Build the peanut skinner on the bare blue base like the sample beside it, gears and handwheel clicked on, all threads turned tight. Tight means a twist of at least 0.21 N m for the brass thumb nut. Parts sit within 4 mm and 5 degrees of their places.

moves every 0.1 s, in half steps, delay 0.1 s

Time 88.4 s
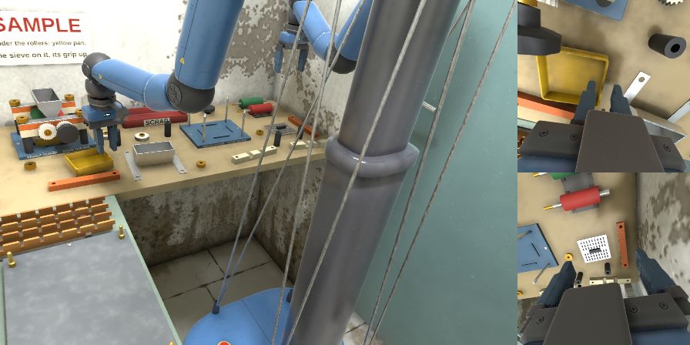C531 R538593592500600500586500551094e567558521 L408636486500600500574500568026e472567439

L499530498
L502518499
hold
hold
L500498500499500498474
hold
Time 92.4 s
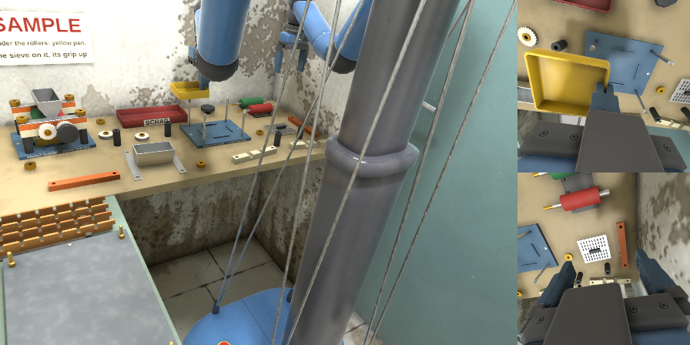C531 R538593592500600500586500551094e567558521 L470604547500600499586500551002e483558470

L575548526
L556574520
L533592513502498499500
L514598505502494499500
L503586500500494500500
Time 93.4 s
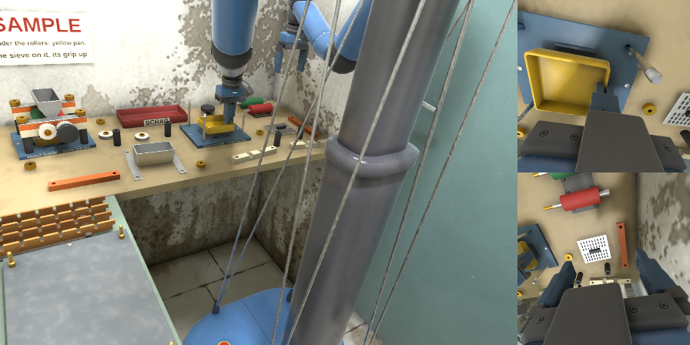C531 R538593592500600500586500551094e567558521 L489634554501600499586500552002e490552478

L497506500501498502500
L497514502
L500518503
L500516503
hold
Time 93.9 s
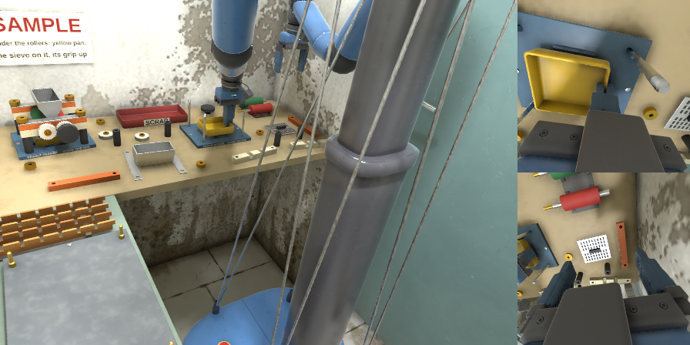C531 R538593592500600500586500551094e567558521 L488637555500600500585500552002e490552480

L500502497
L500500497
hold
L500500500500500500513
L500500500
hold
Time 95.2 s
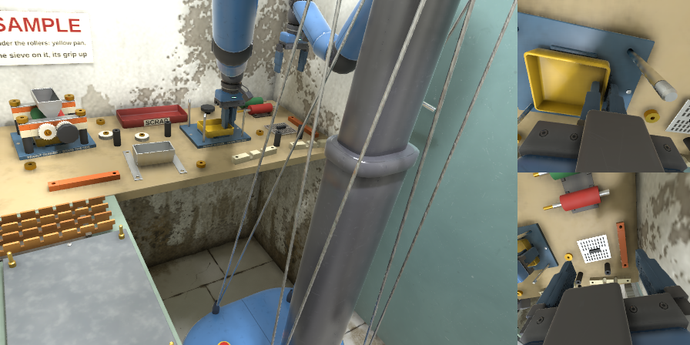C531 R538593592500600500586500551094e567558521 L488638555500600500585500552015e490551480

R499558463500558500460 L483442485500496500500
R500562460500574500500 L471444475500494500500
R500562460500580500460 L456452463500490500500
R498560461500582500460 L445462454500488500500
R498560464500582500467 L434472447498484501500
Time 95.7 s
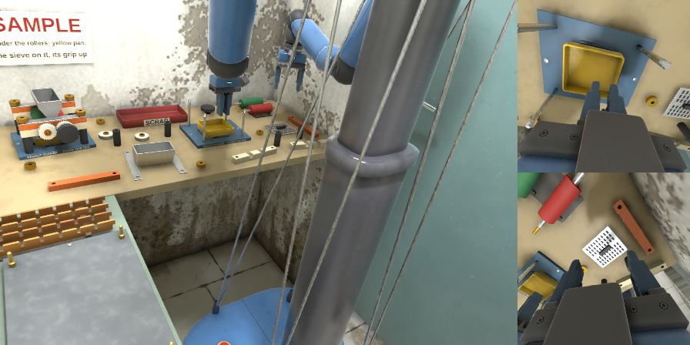C531 R538609582500600500600500496063e570563511 L482624549500600500583500556015e487558470

R498562468500582500500 L425480442498482501500
R498568468501582502500 L423484438500480500500
R500572470503578500500 L423488436500480500500
R500568480500558500500 L423488436498478501500
R500556490500536500500 L421488437498476501500
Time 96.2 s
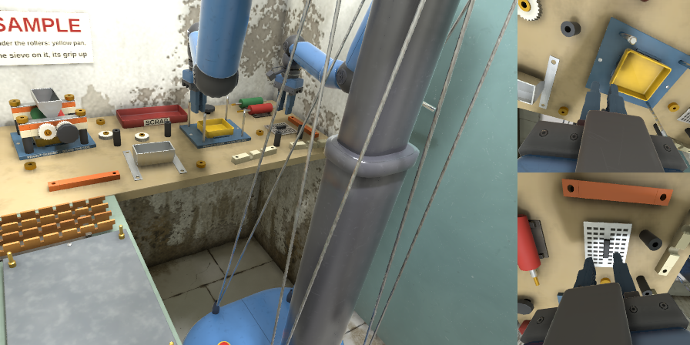C531 R538628573500600500568500427030e573566501 L462618533500600500572499569015e483564456

R500532497500516500500 L423488438500476500500
L427490440500478500500
R500498500 L440490451498480501500
L458492464498484501500
L478496481
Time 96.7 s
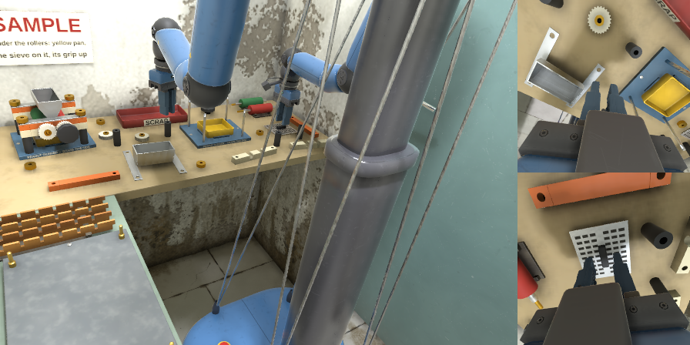C531 R537635572500600500555500417030e573566501 L442615517500600500555500583015e479566446

hold
hold
hold
hold
hold
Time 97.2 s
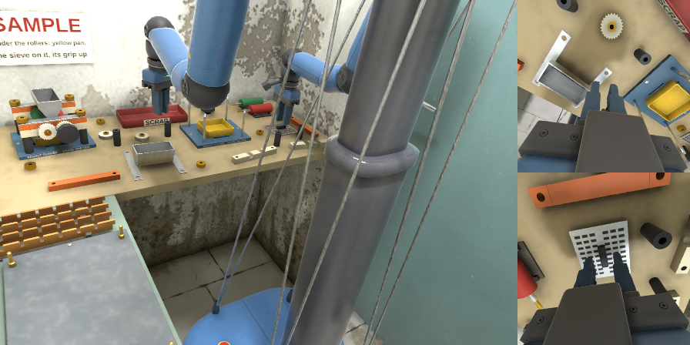C531 R538635572500600500555500417030e573567501 L439615514500600500552500585015e479566446

hold
R499498498
hold
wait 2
R501512502
R501522502500502500500
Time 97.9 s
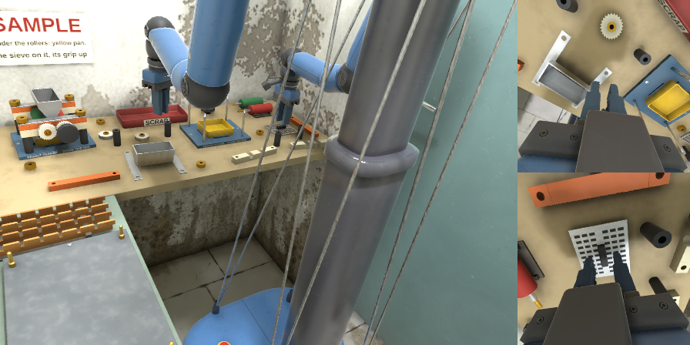C531 R537635572500600500555500417030e573567501 L439615514500600500552500585015e479566446

R500526500
R500524500
R500514500
hold
hold
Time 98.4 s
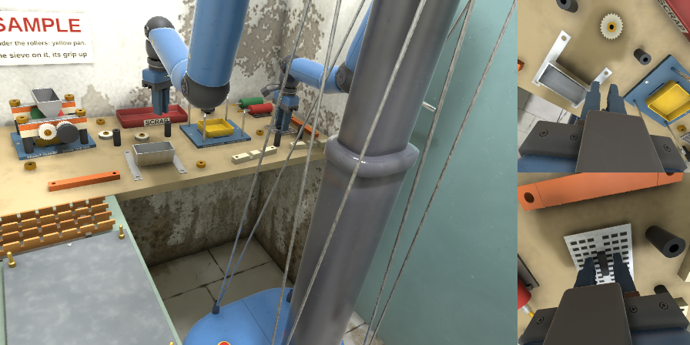C531 R538641572500600500555500416030e572566502 L439615514500600500552500585015e479566446

R500498500500500500470
hold
hold
hold
hold
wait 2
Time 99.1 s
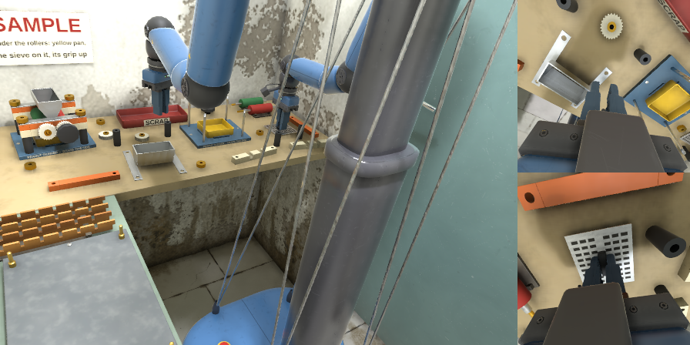C531 R537641572500600500555500416012e572566502 L439615514500600500552500585015e479566446

hold
R494476499
R485450497
R465434494500498500500
R444428490
R433426488500498500500
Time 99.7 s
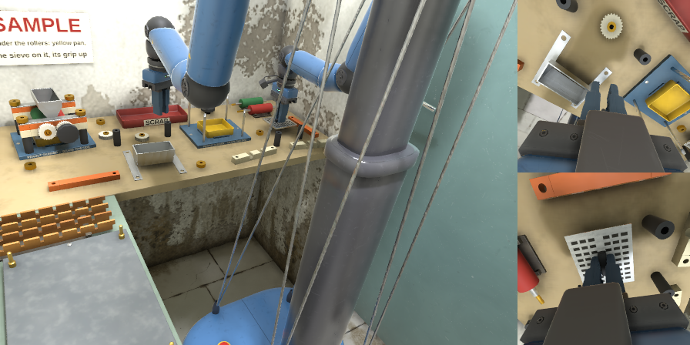C531 R534632572500600500555500417011e572566502 L439615514500600500552500585015e479566446

R429430486
R425436482
R422444477
R418450472
R414456467
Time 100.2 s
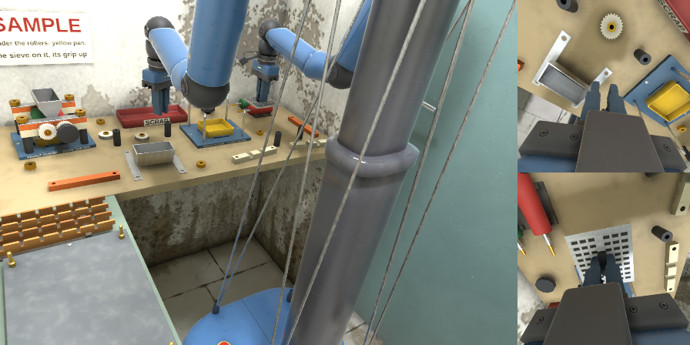C531 R511612566500600500556500417011e561563506 L439615514500600500552500585015e479566446

R414466463500498500500
R414476457
R420490455498498501500
R426506456
R441528462
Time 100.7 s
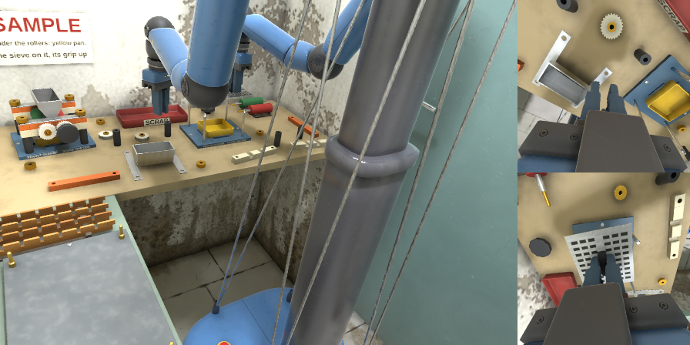C531 R490606556501600500557500418011e551560506 L439615514500600500552500585015e479566446

R457552470501502502500
R473574481501506502500
R484586489501508502500
R494576495500506503500
R499556498498504501500
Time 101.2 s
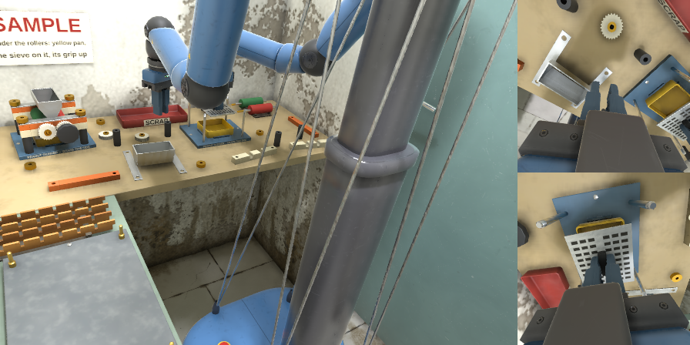C531 R478622548500600500554500416011e545558505 L439615514500600500552500585015e479566446

R501530502
hold
hold
hold
R502506499
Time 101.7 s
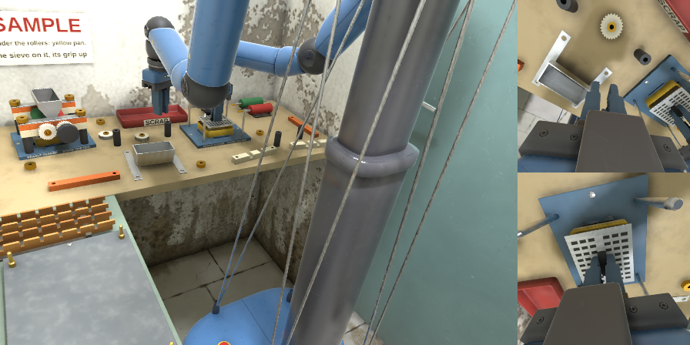C531 R478630548500600499552500415011e544557506 L439615514500600500552500585015e479566446

R500512500501500502500
R500514500
R500512500
R500506500
hold
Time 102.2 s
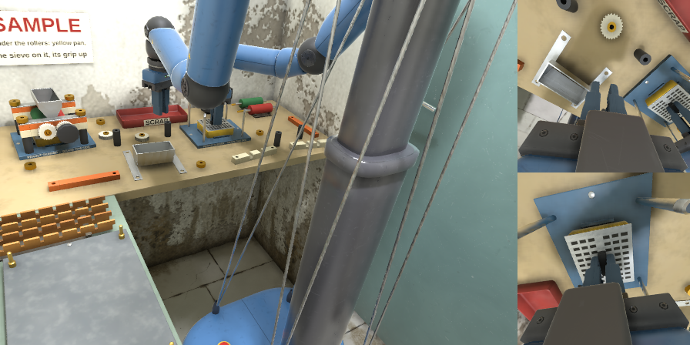C531 R478633548499600500552500415011e544557506 L439615514500600500552500585015e479566446

hold
R500500500500500500511
hold
hold
hold
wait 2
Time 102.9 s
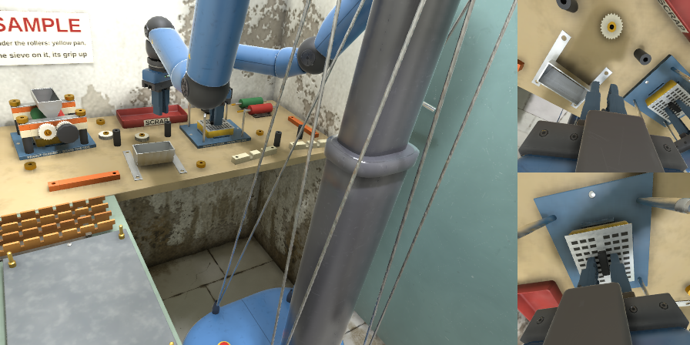C531 R478633548499600500552500415022e544557506 L439615514500600500552500585015e479566446

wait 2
R503472500
R506444498500500500522
R513434497
R524434495
R536440495
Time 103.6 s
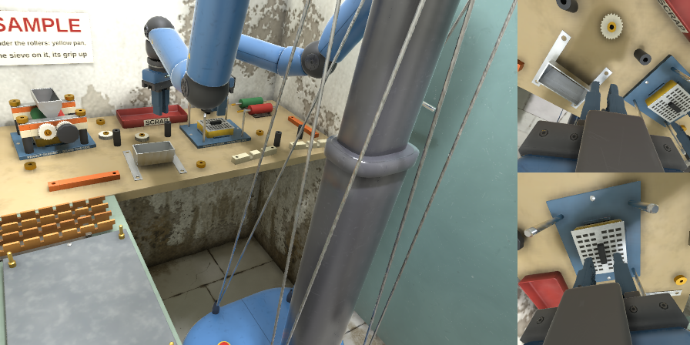C531 R480621548499600500552501415038e547559504 L439615514500600500552500585015e479566446

R550452492
R567464489499502498500
R583476487499504498500
R593490487502506499500
R599500485502506499500
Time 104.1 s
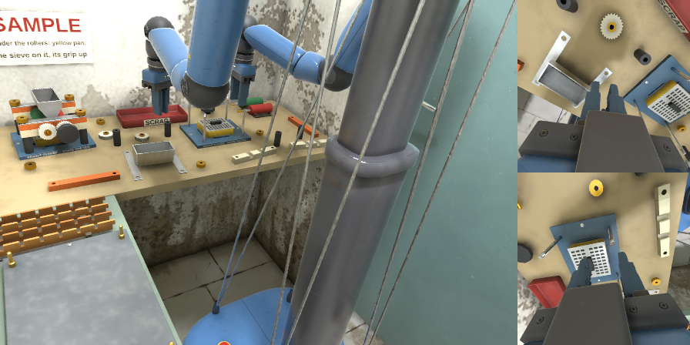C531 R498611545499600500551501414044e559564498 L439615514500600500552500585015e479566446

R601506483499508498500
R598512483499510498500
R589522485499510498500
R579532488499510498500
R560542492502510499500
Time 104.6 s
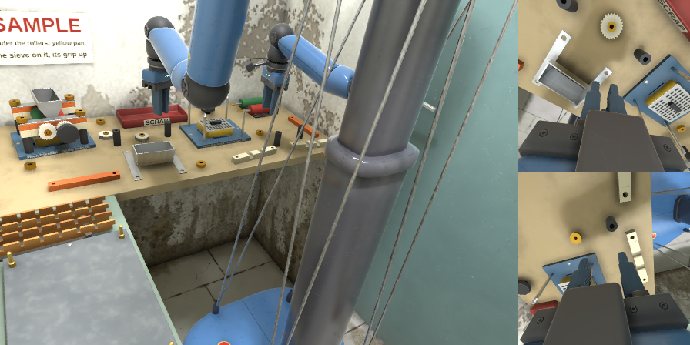C531 R524614541499600500543500410044e578569486 L439615514500600500552500585015e479566446

R541550494502506499500
R522552496
R509548498
R503528500
hold
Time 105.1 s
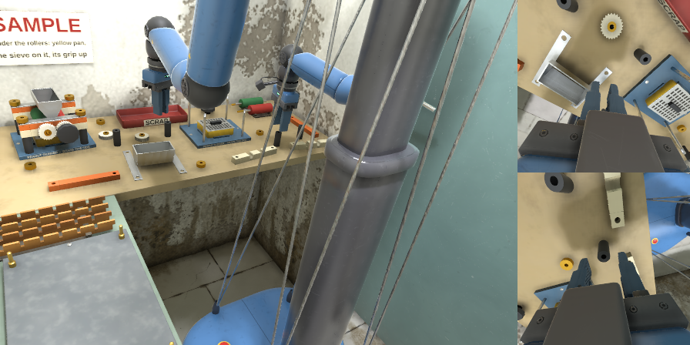C531 R532627540500600500540500408044e584569479 L439615514500600500552500585015e479566446

hold
hold
R499518498500502500500
R499536498
R500540500
R500536500
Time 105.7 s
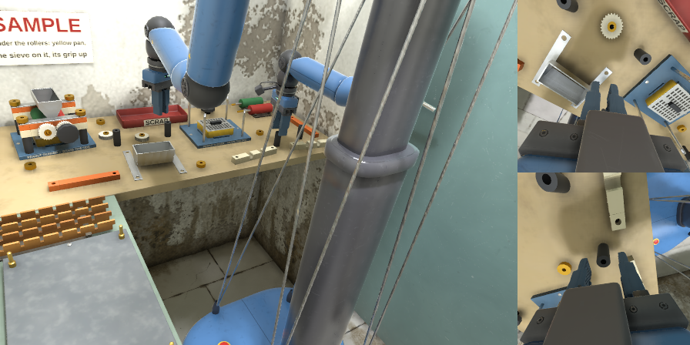C531 R532632540500600500539500408044e584569479 L439615514500600500552500585015e479566446

R500520500
hold
R500500500
R500500500500500500460
R500500500500500500460
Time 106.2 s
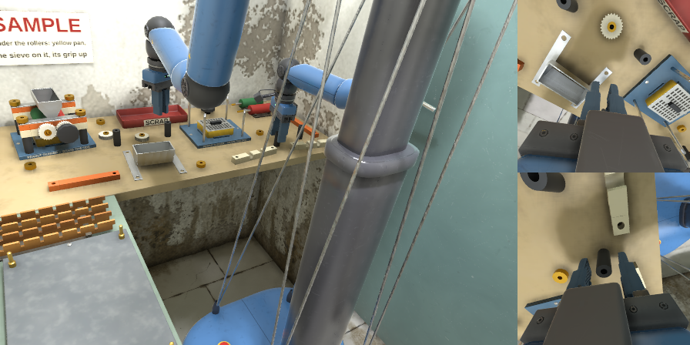C531 R532637540500600500539500408044e584569480 L439615514500600500552500585015e479566446

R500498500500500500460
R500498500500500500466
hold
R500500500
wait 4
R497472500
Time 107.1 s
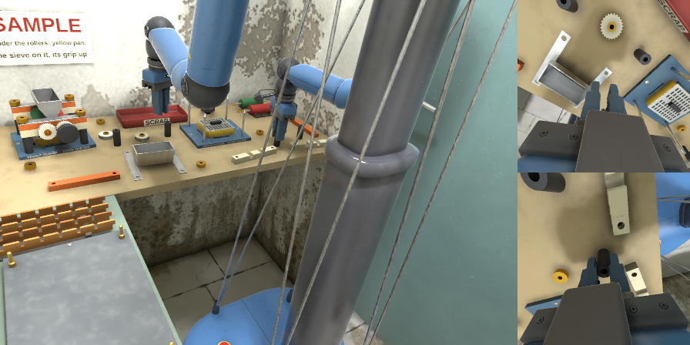C531 R532637540500600500539500408021e584569480 L439615514500600500552500585015e479566446

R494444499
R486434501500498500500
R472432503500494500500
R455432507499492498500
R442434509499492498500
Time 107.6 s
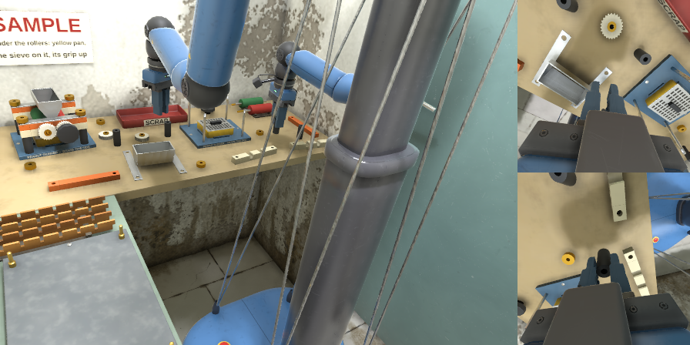C531 R529623541500600501541501409022e583569481 L439615514500600500552500585015e479566446

R427438510500490500500
R420444511498488501500
R420452511498490501500
R429464509500492500500
R452490506500494500500
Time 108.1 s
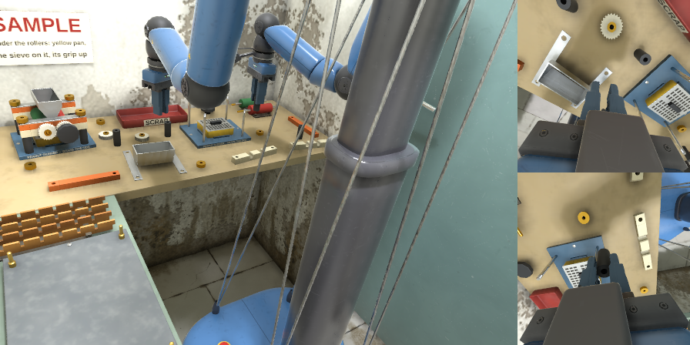C531 R509607543500600500549500413021e568567493 L439615514500600500552500585015e479566446

R477512503
R493514500
hold
hold
hold
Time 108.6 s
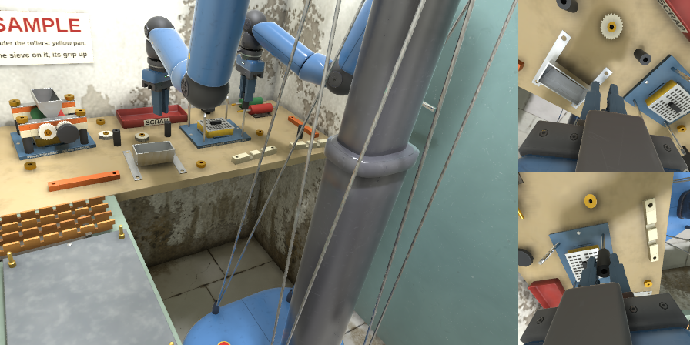C531 R502607544500600500552500414021e563566496 L439615514500600500552500585015e479566446

hold
R498504501
R500506500
R500508500
R500508500
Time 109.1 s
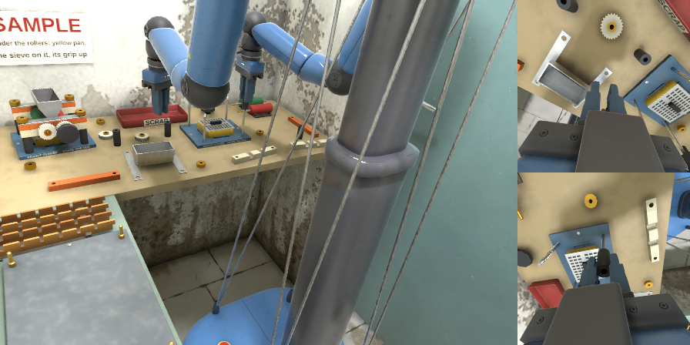C531 R502608544500600500552500414021e563566496 L439615514500600500552500585015e479566446

R500508500
R500510500
R500510500
R502508499
R502508499
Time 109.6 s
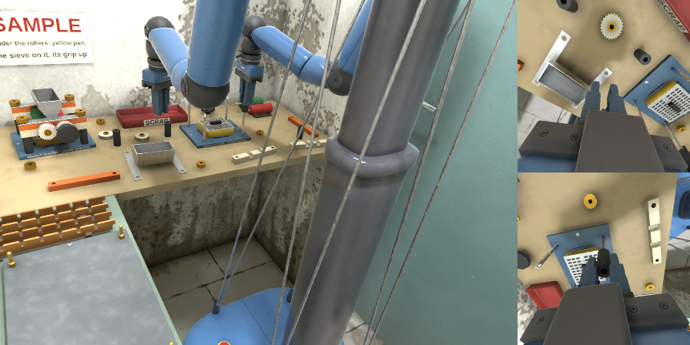C531 R502611544500600500552500414021e564566496 L439615514500600500552500585015e479566446

R500508500
hold
hold
hold
R500520500
R500542500
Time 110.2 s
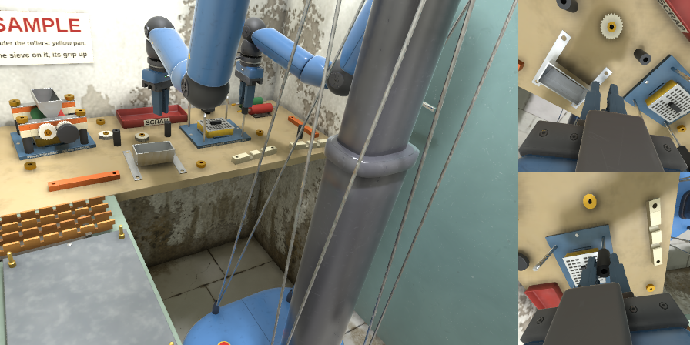C531 R502612544500600500552500414021e564566496 L439615514500600500552500585015e479566446

R502550499
R502550499
R500550500
R500550500
R500546500
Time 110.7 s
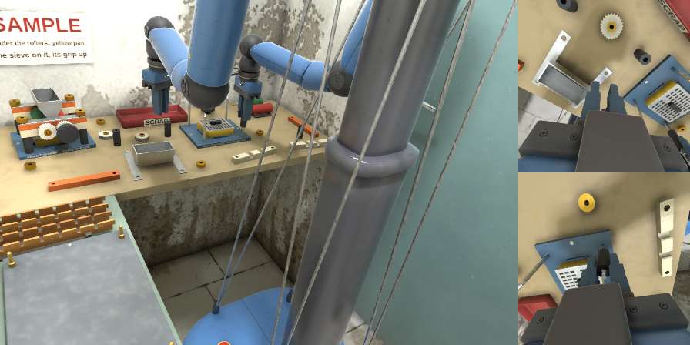C531 R502625544500600500552500414021e565566495 L439615514500600500552500585015e479566446

R500538500
R500520500
hold
hold
R502500499500500500514
hold
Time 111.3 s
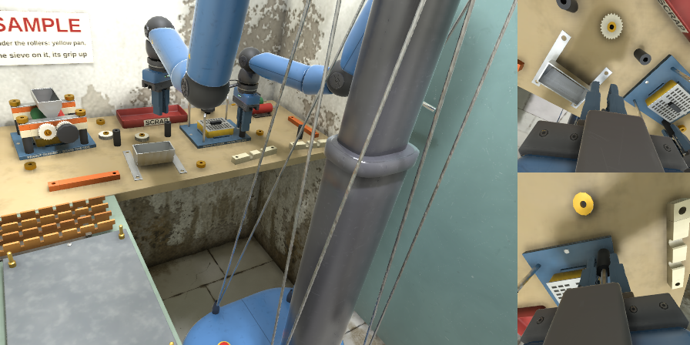C531 R502633544500600500552500414021e564566495 L439615514500600500552500585015e479566446

hold
hold
hold
hold
R500472500500498500500 L501508522500502500529
R500446500500496500500 L501516547500506500500
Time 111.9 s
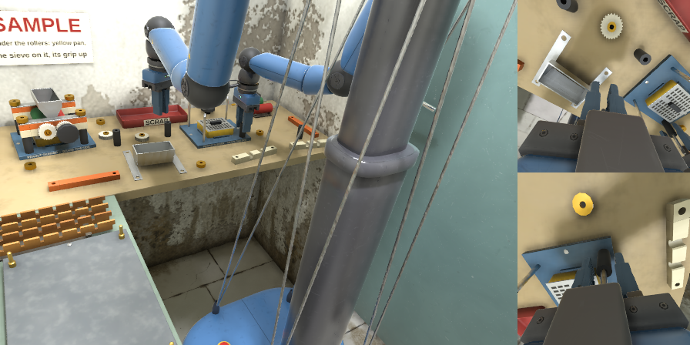C531 R502634544500600500552500414035e564566495 L439615514500600500552500585015e479566446

R501428502500496500500 L501522567500508500500
R504422502500494500500 L501528577500510500500
R510432503 L502530569500508500500
R518452504499498498500 L502528552503506500500
R528474507499500498500 L502530529503504500500
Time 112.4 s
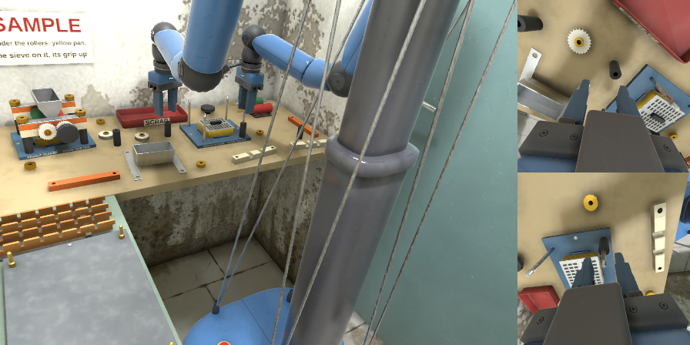C531 R503615545499600500555501417035e565566495 L440622532500600499558501581044e474561460

R534492509500504500500 L500528510
R540512510500504500500 L501516502
R545530513500504500500
R551548514500506500500
R552558515500506500500 L500500500
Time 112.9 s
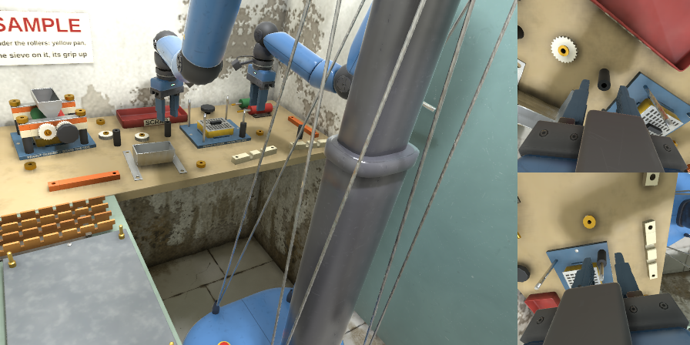C531 R513615548500600500553500415035e570568493 L440627535500600500560500580044e473559463

R544552512500506500500
R533538507502506499500
R518520504502504499500
hold
hold
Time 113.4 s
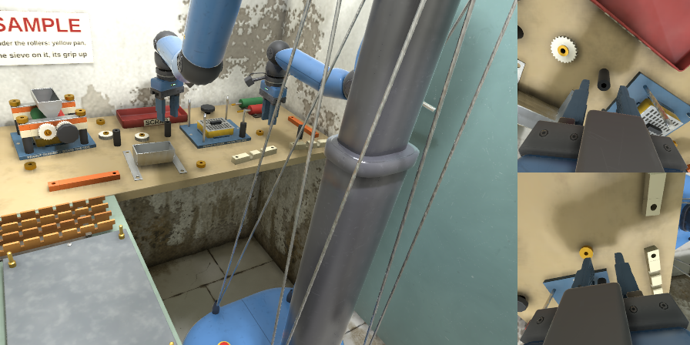C531 R523627550500600500548500412035e575569490 L440627536500600500560500580044e473559463

hold
L500518500
L500536500
L500540500
L500536500
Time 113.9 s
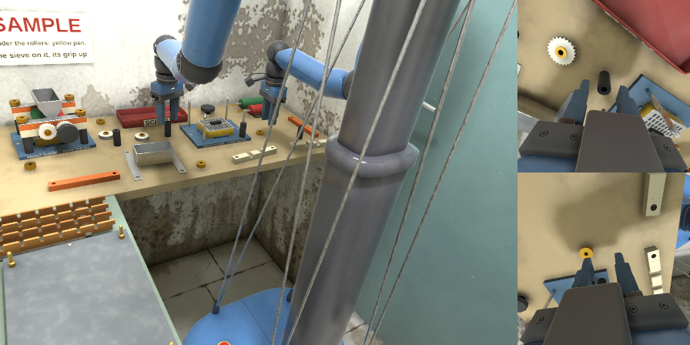C531 R523627550500600500548500412035e575569490 L440631535500600500560500580044e473559464

L500520500
hold
hold
L502500499500500500460
L502500499500500500460
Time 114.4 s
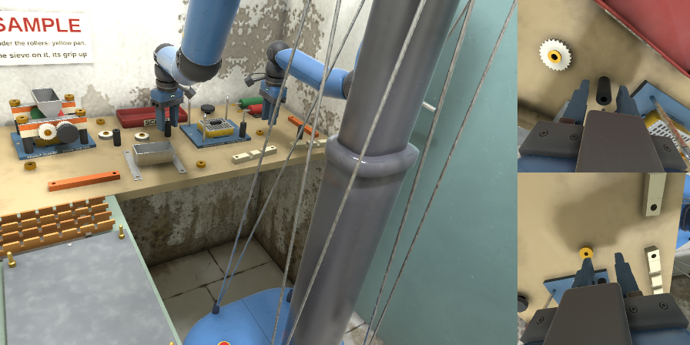C531 R523627550500600500548500412035e575569490 L440636536500600500560500580044e472558465

L500500500500500500460
hold
L500498500500500500467
hold
hold
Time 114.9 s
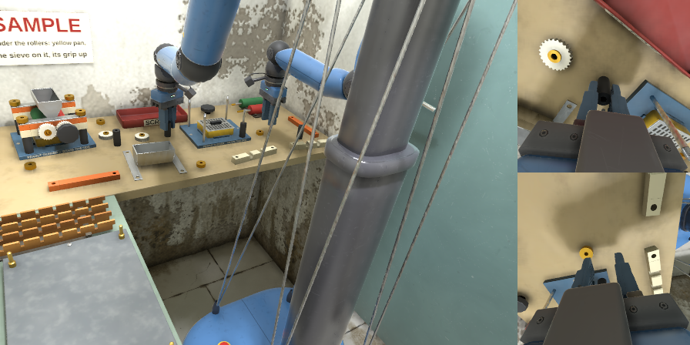C531 R523627550500600500548500412035e575569490 L440636535500600500560500580020e472558465

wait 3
L500470500
L501438502
L508420507
L513414510
L516422518499504498500
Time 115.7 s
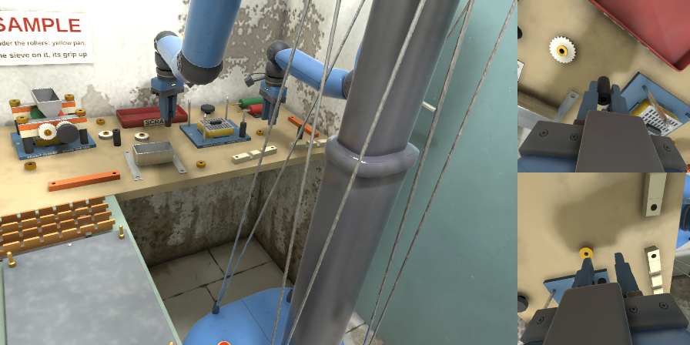C531 R523627550500600500548500412035e575569490 L440625536500600501560500580020e473559463

L521436524499506498500
L530448533498508501500
L536456540500508500500
L544462547500510500500
L546470550500512500500
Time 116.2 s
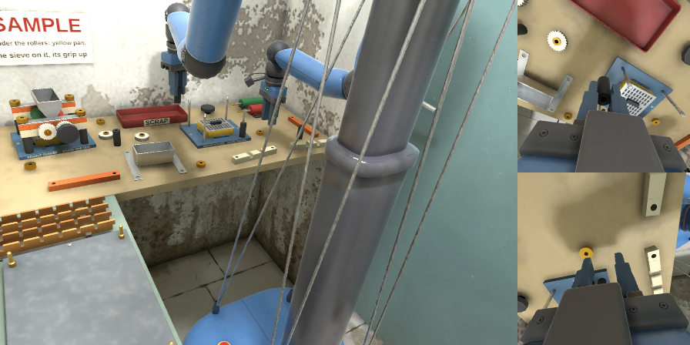C531 R523627550500600500548500412035e575569490 L447608544500600500564500577020e475557469

L532494536500508500500
L516514518500504500500
L506514505
hold
hold
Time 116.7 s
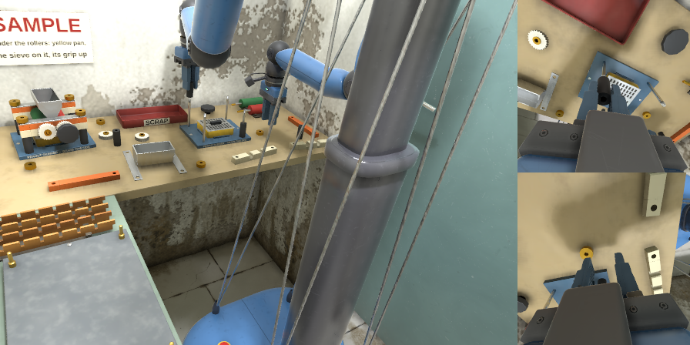C531 R523627550500600500548500412035e575569490 L455606552500600500569500572020e476553476

hold
L500500500
L500504500
L500508500
L500510497
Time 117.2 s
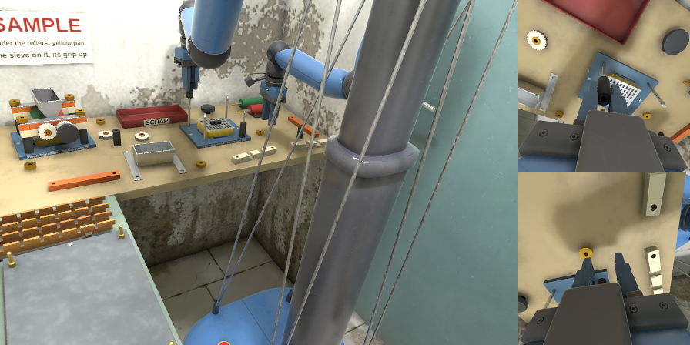C531 R523627550500600500548500412035e575569490 L455607552500600500569500572020e476553475

L500508497
L500508500
L500508500
L500510500
L500510500
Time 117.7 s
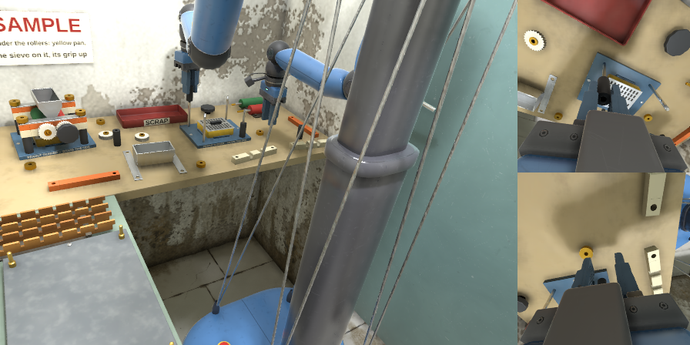C531 R523627550500600500548500412035e575569490 L455610552500600500569500573020e477553475

L500508500
L500506500
L500504500
hold
hold
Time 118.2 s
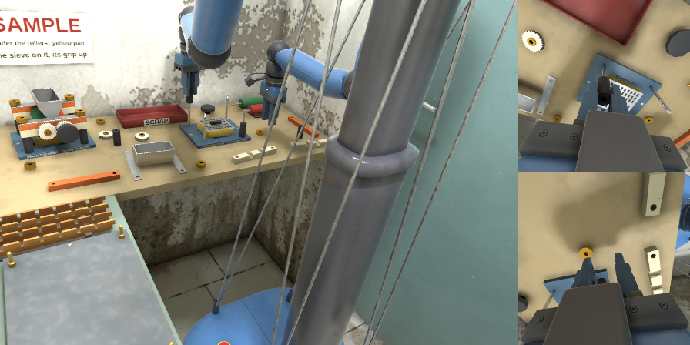C531 R523627550500600500548500412035e575569490 L455611552500600500569500573020e477553475

hold
L505504496
hold
L500502500
L495502504
L498502501
